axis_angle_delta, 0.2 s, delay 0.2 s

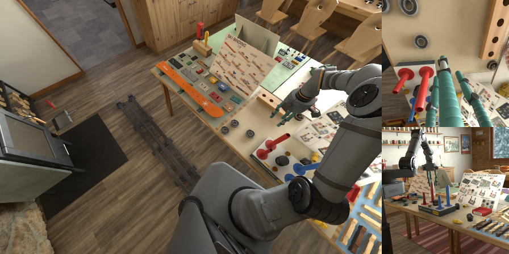R 574 14 178, 2 -5 -100, 89 46 0, 54. Base. Camera -10 204 827, 35 26 -90, 58 -81 0

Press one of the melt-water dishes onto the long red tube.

position: 0.2 0.2 -5.1; rotation: 0.85 0.21 -0.49 3.1
base: 0.0 0.0 0.0
